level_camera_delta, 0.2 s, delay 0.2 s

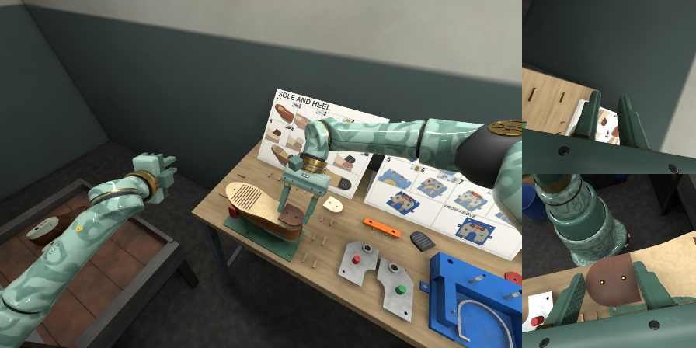R 84 460 305, -30 79 -53, -86 1 52, 60. L -252 401 425, 8 41 91, 5 -91 40, 22. Base. Head 0 46. Camera 1425, 0 72 70, 100 0 0

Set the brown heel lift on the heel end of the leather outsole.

R500513500500500500490 L500500500 B500500500 E500500
